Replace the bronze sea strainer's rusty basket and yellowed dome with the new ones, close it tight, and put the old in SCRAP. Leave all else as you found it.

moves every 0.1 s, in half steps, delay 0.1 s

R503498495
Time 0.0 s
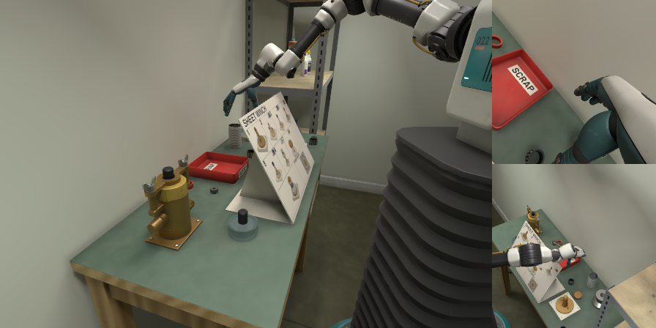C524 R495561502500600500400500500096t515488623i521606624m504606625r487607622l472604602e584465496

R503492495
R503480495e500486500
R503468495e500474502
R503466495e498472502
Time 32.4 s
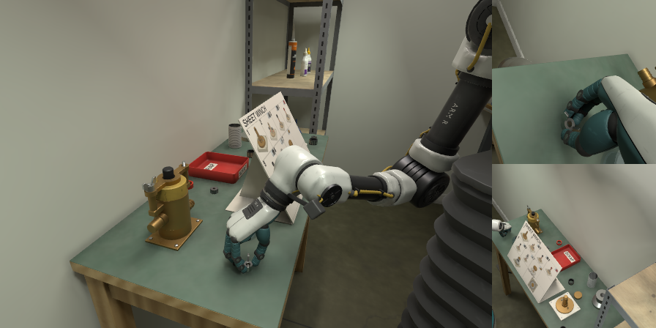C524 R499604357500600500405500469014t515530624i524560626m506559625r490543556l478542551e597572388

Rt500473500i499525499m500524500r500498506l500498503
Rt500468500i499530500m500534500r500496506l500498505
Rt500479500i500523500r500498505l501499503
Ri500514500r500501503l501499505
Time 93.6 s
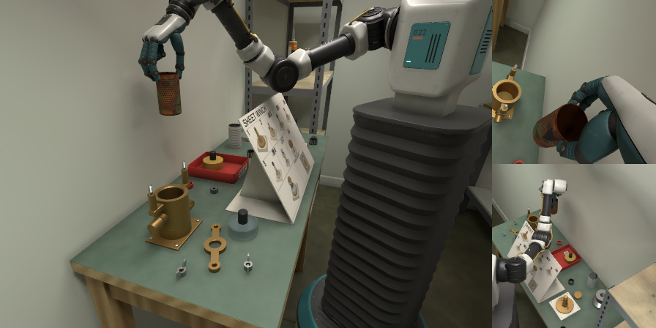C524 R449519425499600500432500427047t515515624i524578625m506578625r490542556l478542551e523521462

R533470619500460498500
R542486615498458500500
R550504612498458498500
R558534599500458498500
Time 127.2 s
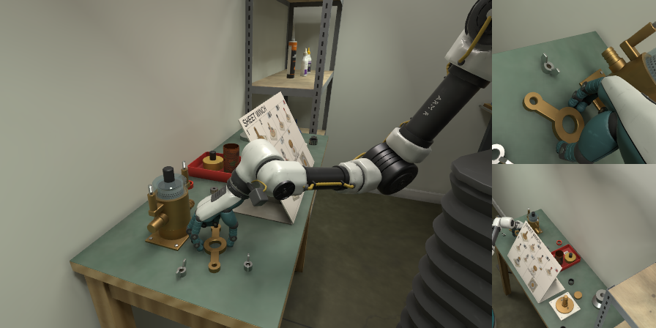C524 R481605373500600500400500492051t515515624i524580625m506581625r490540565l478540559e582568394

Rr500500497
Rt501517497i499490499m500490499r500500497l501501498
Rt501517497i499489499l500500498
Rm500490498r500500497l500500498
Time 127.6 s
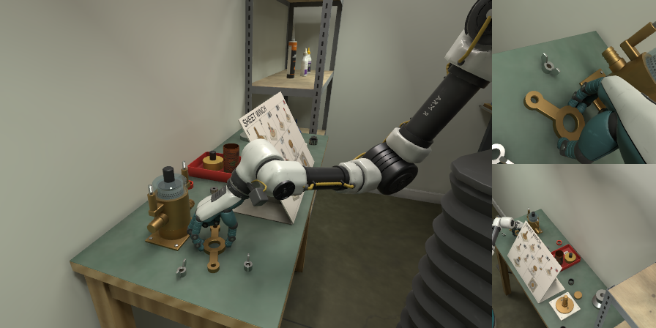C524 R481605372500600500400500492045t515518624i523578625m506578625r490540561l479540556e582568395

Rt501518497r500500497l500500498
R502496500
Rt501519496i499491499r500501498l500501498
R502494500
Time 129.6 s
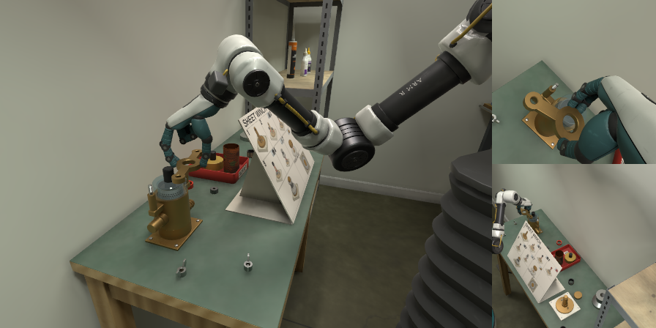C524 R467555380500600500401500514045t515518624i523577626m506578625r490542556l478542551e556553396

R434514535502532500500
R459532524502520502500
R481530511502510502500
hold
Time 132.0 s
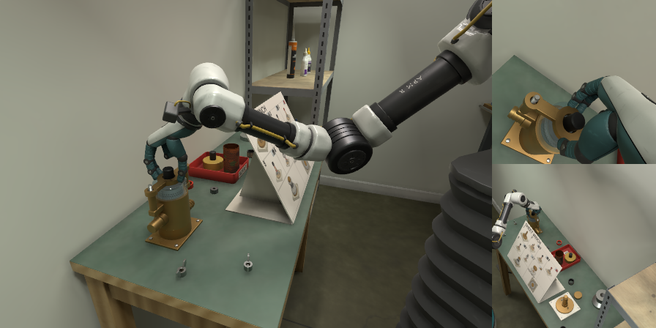C524 R455569386500600500406500534045t515518624i523577626m506578625r490542556l478542551e552552388

Rt501500500i500499500m500499500
Rt500498500i500502500m500502500
Rt500496500i500505500m500504500
Rm500504500
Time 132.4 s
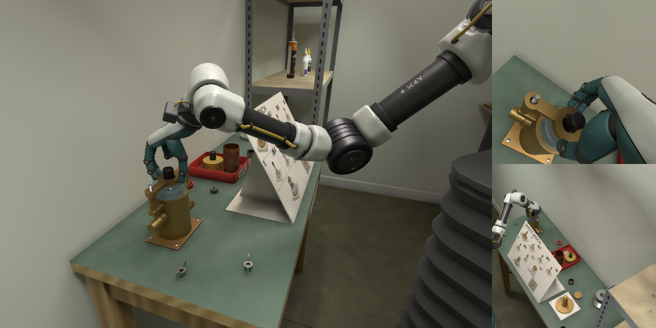C524 R455569386500600500406500534049t515515624i524579626m506579625r490542556l478542551e552552388

hold
R502496500t500498500m500501500r500500503l500499504
Rr500499504l500499503
R504482499i500499500r500498507l501498506
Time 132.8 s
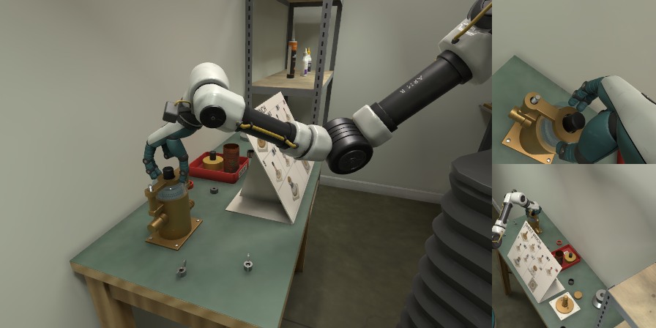C524 R455569386500600500406500534055t515513624i524582625m506582625r490542558l478541553e552552388

R508458497500498500500l500500503
R520434487500492500500r500500504l500500503
R541420472500484500500r500500502l500500502
R565440459500474500500r500500502
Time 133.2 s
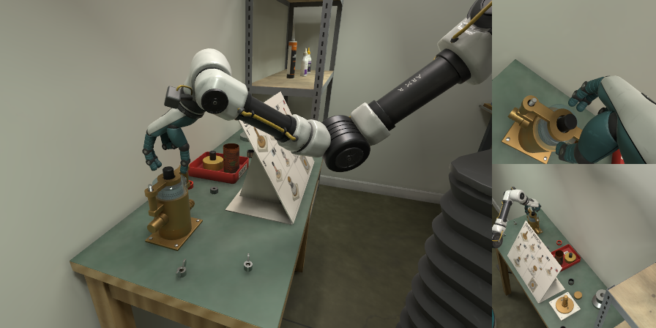C524 R457561385500600500405500531055t515512624i524582625m506582625r490541564l478540557e550550389

R582478448500466500500
R589524443500464500500l501500501
R589554443500464500500r500500501
R583572446500466498500
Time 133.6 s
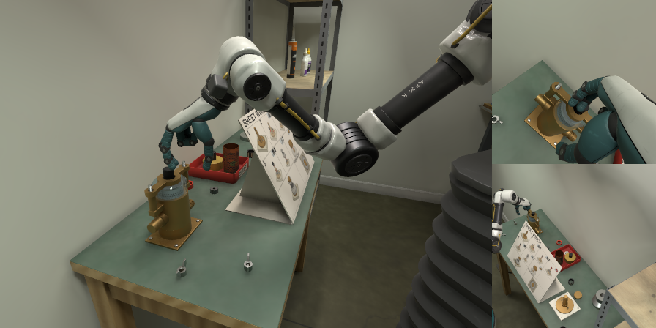C524 R471559376499600500401499511055t515512624i524582625m506582625r490540565l478540559e557555392

R580578448500466498500l500499501
R578580449498468498500
R578580449498468500500
R574578451500470500500
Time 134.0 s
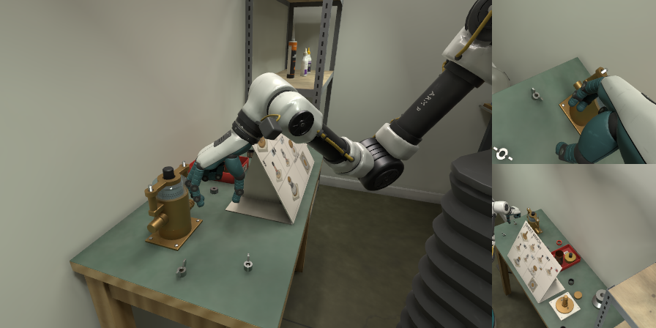C524 R484572367500600500400500492055t515512624i524582625m506582625r490540566l479539559e573565393

R570580454500470500500
R557576462500476500500
R541568472500484500500
R520546485500492500500
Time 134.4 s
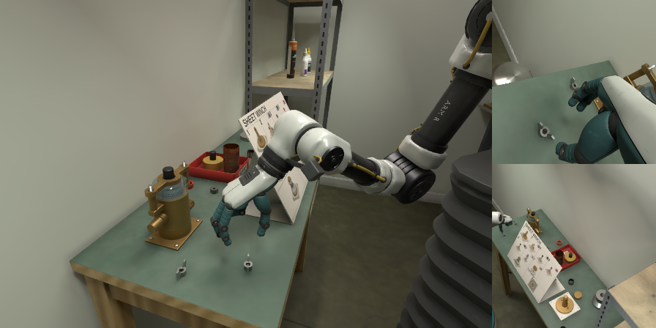C524 R498589358500600500404500472055t515512624i524582625m506582625r490540566l478539560e590571390

R507524493
hold
hold
hold
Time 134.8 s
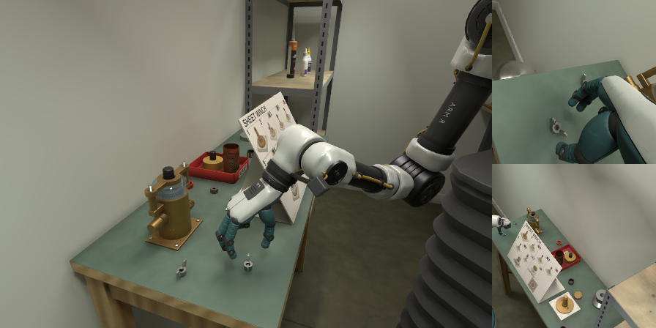C524 R500594357500600500405500469055t515512624i524582625m506582625r490540566l478539560e594572388

R502496498
hold
R502510498t500512500i500488500m500488500
R502532498
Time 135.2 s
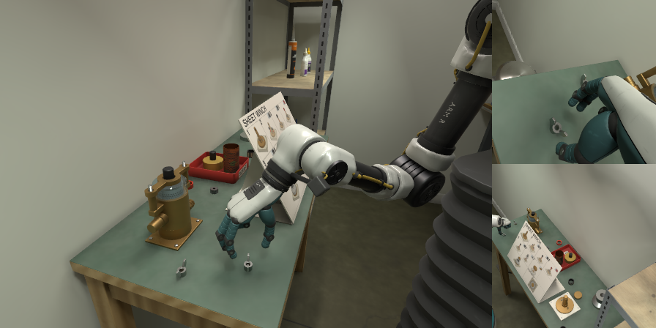C524 R500594357500600500405500470054t515512624i524581625m506582625r490540566l478539560e594572388

R502550498t500507500i500493500m500492500
R502552498t500504499i500498499m500499499r500500499l500500499
R502538498t500502500i500498500m500498500r499500500l501500500
R502520498t500501500m500498500r500500499
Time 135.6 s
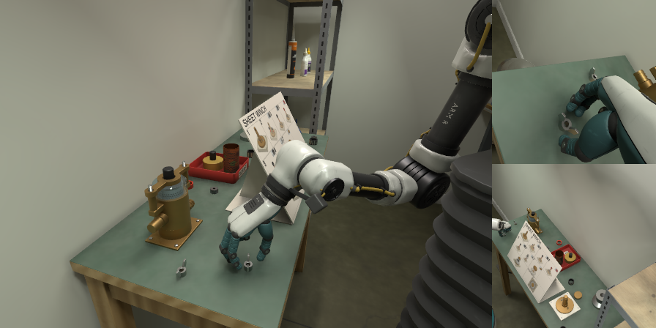C524 R500603357500600500405500470034t515523624i524571625m506572625r490540566l478539559e597573387

R500504498t500504500i499496500m500496500r500500498l500501499
Rt500501500i500499500m500499500r500500501l500501500
Rt500503500i500498500m500499500r500500501
Rt500499500i500501500l500500501
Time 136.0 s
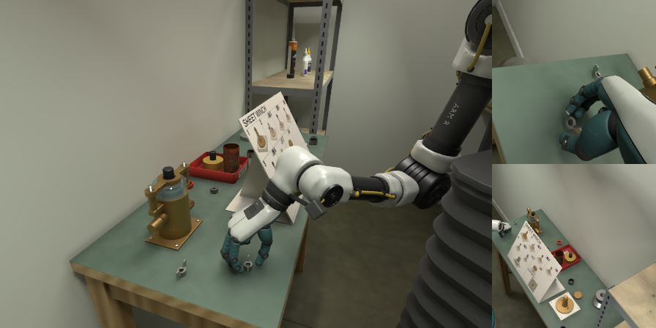C524 R500605357500600500405500470028t515525624i523568625m506569625r490540565l479540559e598573387

Ri500501500
R500496498
hold
R500496498m500501500
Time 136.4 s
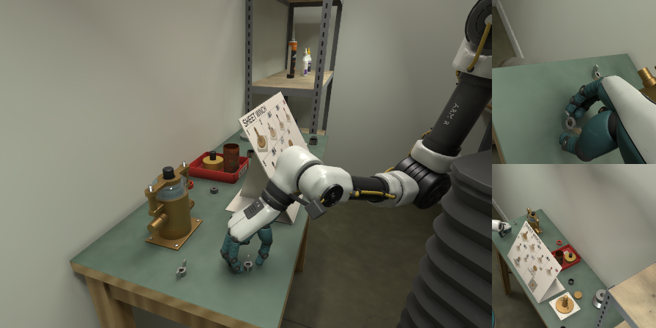C524 R500604357500600500405500470029t515525624i524569625m506569625r490540566l478540560e597573387

hold
hold
Rt500504500i500495500m500496500
R500498498
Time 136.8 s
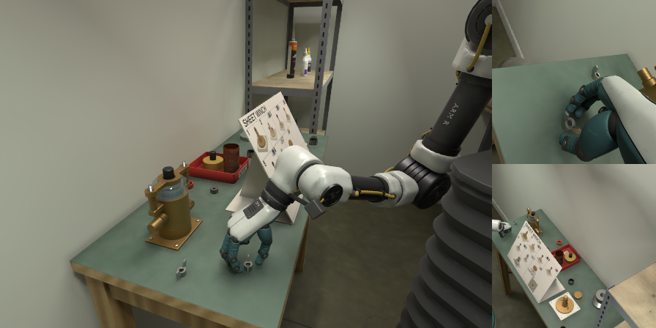C524 R500604357500600500405500470030t515524624i524569625m506570625r490540566l478540560e597573387

Ri500495500m500495500
Rt500503500i500495500m500495500
Rt500503500i500495500m500495500
Rt500503500i500495500m500495500
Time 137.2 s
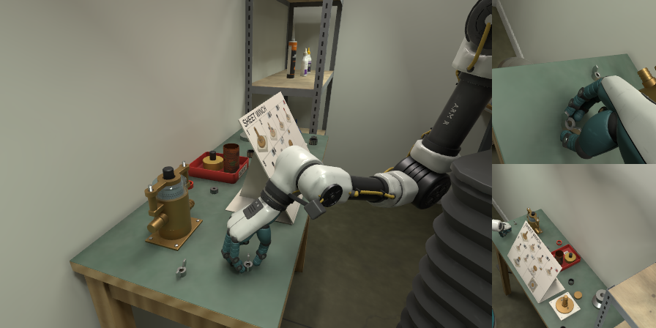C524 R500604357500600500405500470020t515528624i524563625m506564625r490540566l478540560e597573387

Rt500503500i500495500m500495500
Rt500503500i500495500m500495500
Rt500499500m500495500
Ri500500499m500495500
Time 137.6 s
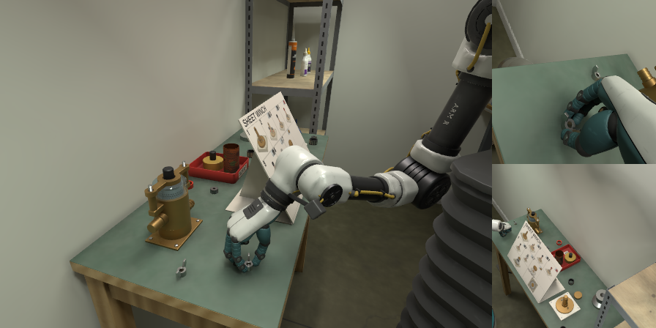C524 R500604357500600500405500470012t515531624i524558626m506558625r490540566l478540560e597573387

Rt500505499i499497499m500499499
Rt501512497i499496498m500499498r500500498l501500498
Rt501513497i499494499m500499498r500500497
Rt501510498l501500497
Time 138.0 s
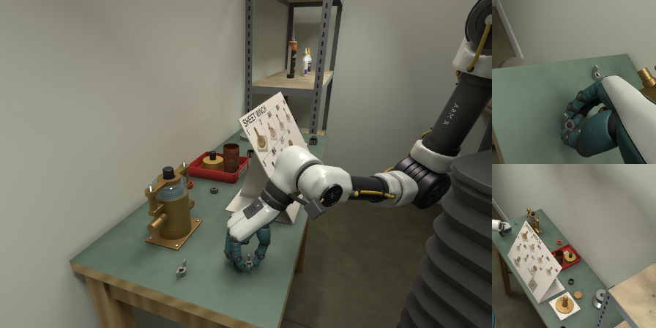C524 R500604357500600500405500470010t515532624i524557625m506557625r490540565l479540559e597573387

R498484500t501509498i499493498m500496499r500500497
R495460507m500495498r500500497l501500498
R482432519500502500500t501510497l500500498
R467414537500506500500t502511497r500500497l500500498
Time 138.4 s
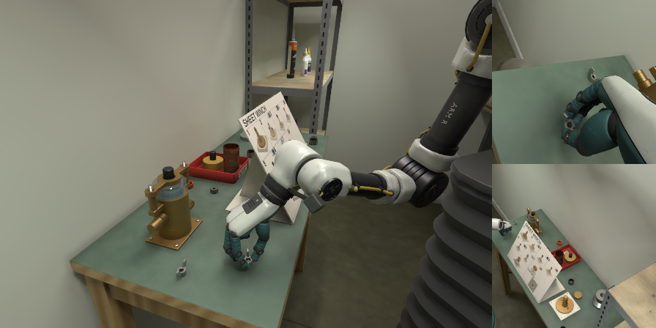C524 R499600358500600500405500470010t515532624i524556626m507557625r490540562l479540556e596572388

R453408551500508500500m499496498l500500498
R446406560500508500500r500501497l500501498
R446408562500508500500i498493497l500501498
R446408562500508500500t502512496r500501498l500501498
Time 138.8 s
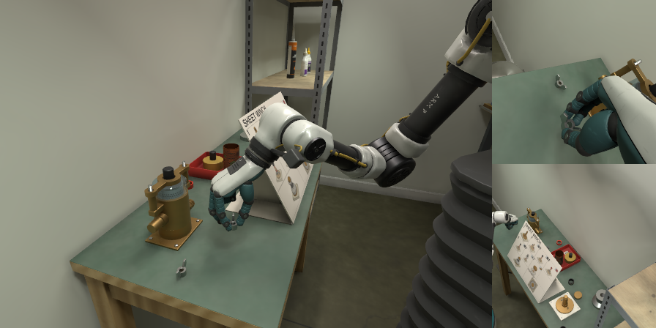C524 R491586366500600500404500474009t515532624i524556626m506556625r490540559l479540554e584566401

R444410562500508500500r500501498l500501498
R444412562500508500500
R439416567500508500500i498492497r499501499l500501499
R435428572500510500500m500495498r499501499
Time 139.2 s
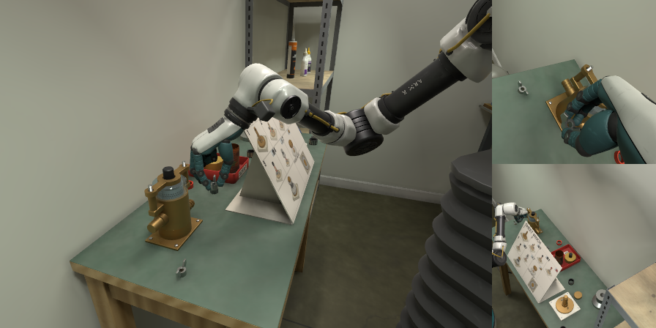C524 R479567380500600500402500479009t515532624i524556626m506556625r490541556l478541551e570553416

R430442578500510500500t502513496r499502499
R428456581500512500500i498491497
R436472574500510502500r500501500
R449492558502508502500
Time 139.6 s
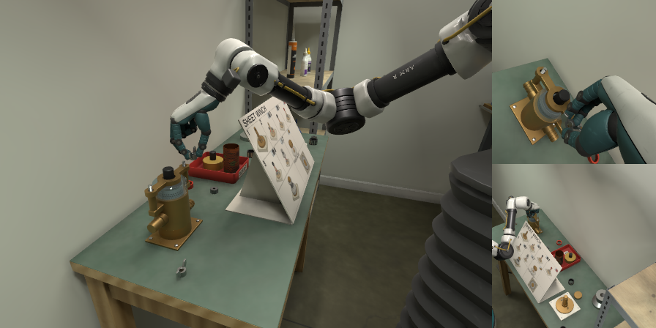C524 R467558393501600500401500485009t515532624i524556626m506556625r489543556l478542551e561541423

R468504535502504502500
R486504514
R498500502
hold
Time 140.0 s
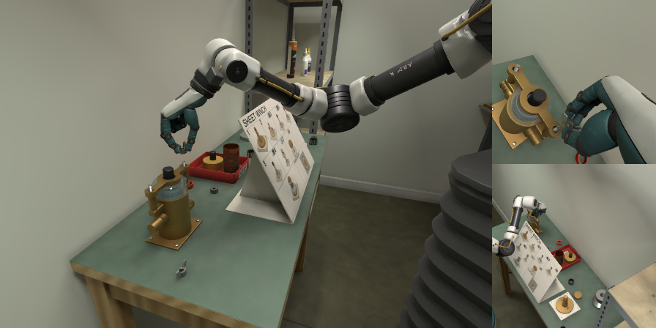C524 R460558402500600500401500489009t515532624i524556626m506556625r490543556l478542551e557539421

hold
hold
hold
hold
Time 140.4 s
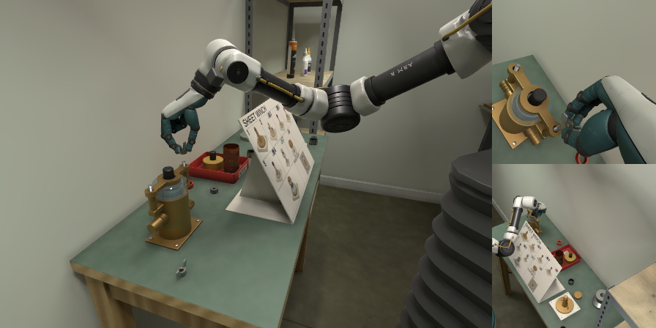C524 R460558402500600500401500489009t515532624i524556626m506556625r490543556l478542551e557539421

R504496499
hold
hold
hold
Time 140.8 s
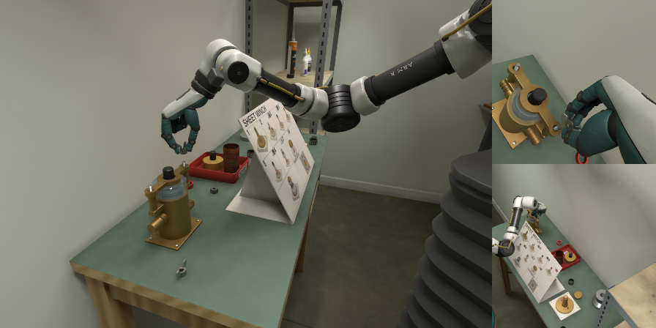C524 R460558402500600500401500489009t515532624i524556626m506556625r490543556l478542551e558539421

R501510496
R501524494
R503530494
R503522495
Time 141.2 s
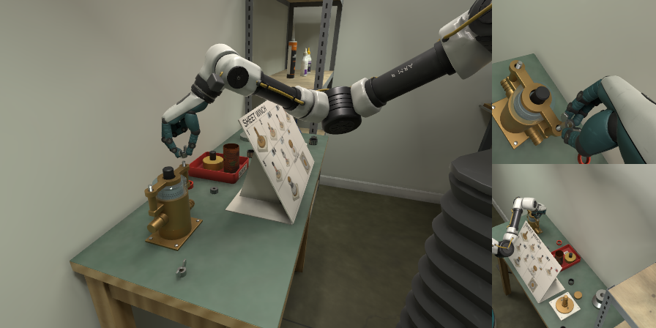C524 R460561402500600500401500489009t515532624i524556626m506556625r490543556l478542551e558540421

R504514497
R502510498
Rt503513496i498490496m500496498
R504506497
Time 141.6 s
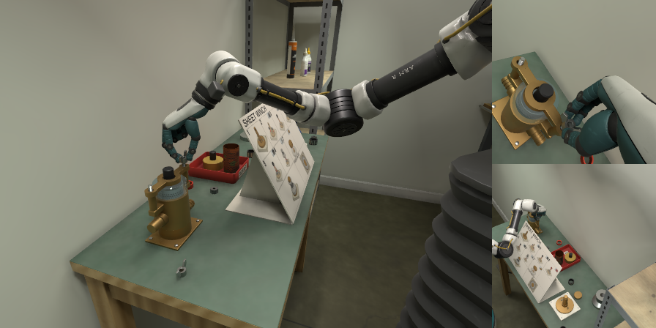C524 R460564401499600500401499489009t515532624i524556626m506556625r490543556l478542551e559541420

hold
hold
hold
Rt502507498i499495498m500497499
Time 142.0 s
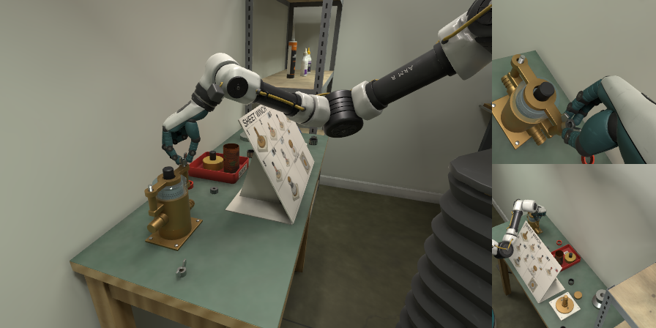C524 R460565402500600500401500489009t515532624i524556625m506557625r490543556l478542551e559542420

Rt500499500i500499500m500499500
Rt500498500i500502500m500502500
Rt500496500i500504500m500504500
Rt500490500i500513500m500513500r500499502l500499501
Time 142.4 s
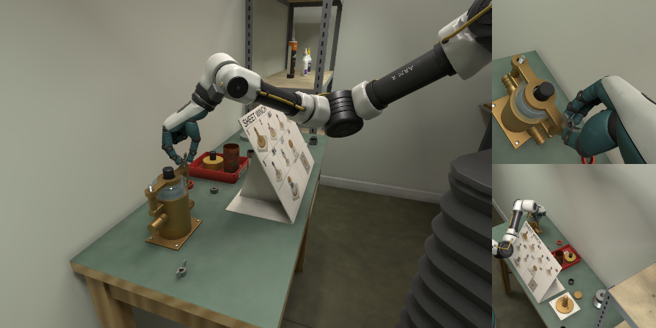C524 R460565402500600500401500489012t514531624i524558626m506558625r490543556l478542551e559542420

Rt501479500i501527499m500526499r500500504l501498505
Rt501469500i499533499m500531499r500499504l500499503
Rt500473500i499529499m500529499r500497504l501498505
Rt500484500i499515500m500517500r500498504l501499504
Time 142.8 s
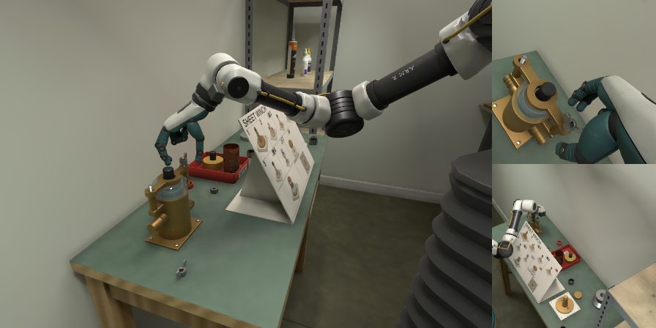C524 R460565401500600500401500489066t515506625i524588625m506587625r490542560l478540554e559542420

Ri500506500m500507501r500499504l501499504
Rr500500504
Rr500500502l500500502
R498496498r500500502
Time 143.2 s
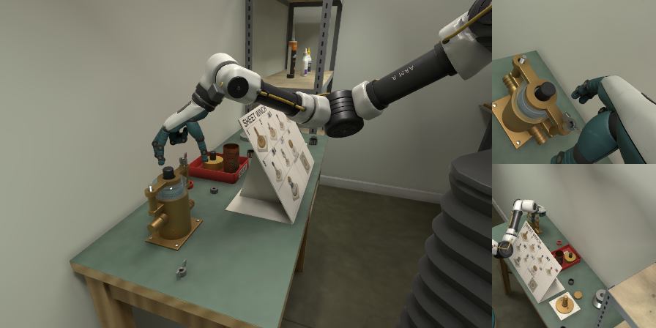C524 R460565401500600500401500489087t515496624i523598625m506598625r490540564l479539558e559542420

R492498499
R483498496
R475498495
R471496492
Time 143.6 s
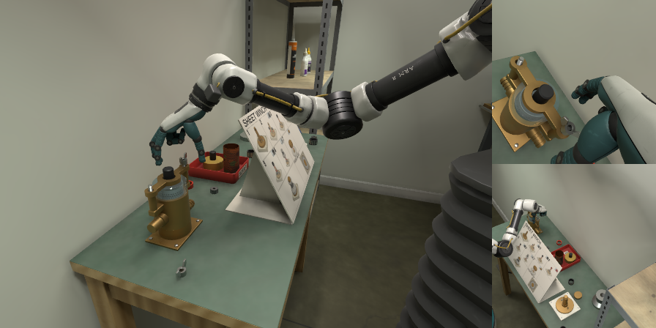C524 R458565401500600500401500489087t515496624i523598625m506598626r490540566l478539560e558542418

R474496489
R480496487
R488496484
R489496481
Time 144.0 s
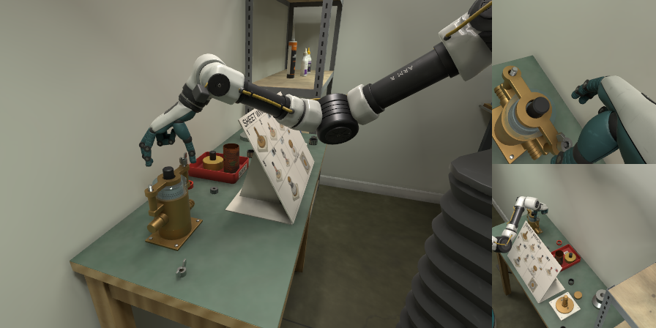C524 R453565400500600500401500489087t515496624i523598625m506598626r490540566l478539560e553543411

R489496481
R486496484
R482496488
R481496495
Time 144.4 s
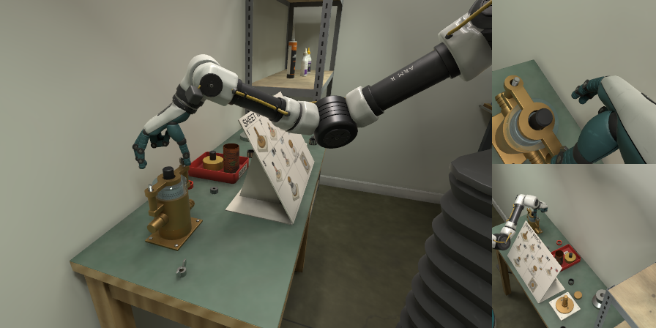C524 R450565397500600500401500489087t515496624i523598625m506598626r490540566l478539560e550543405

R482496499
R482496502
R483496506
R486496512t499504501
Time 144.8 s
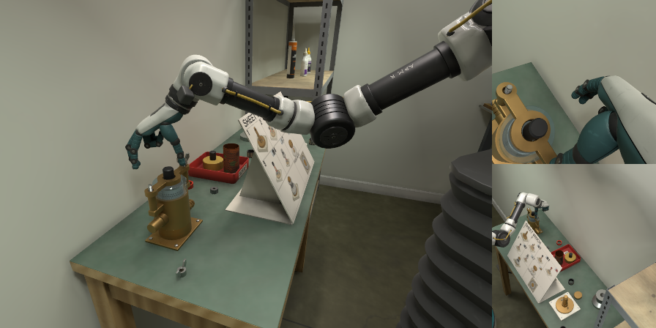C524 R446565396500600500401500489091t516492624i523598625m506598626r490540566l478539560e547541401

R488496518t498505501
R495496521500500500500t497506501
R499496524t494506501
R506496525t491506500
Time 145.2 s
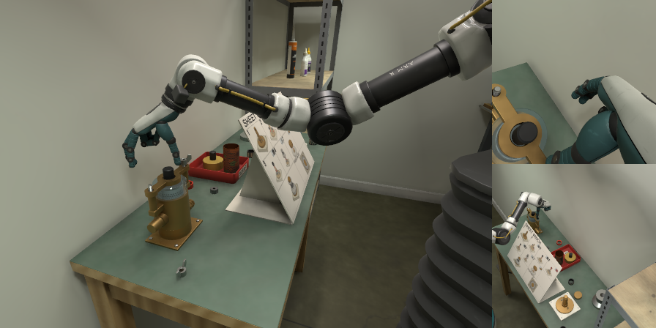C524 R444565399500600500401500489089t522494624i523598625m506598626r490540566l478539560e545539401

R512496527t489504500
R517498524t488502499
R521498517t492498499
R523496509t493496499
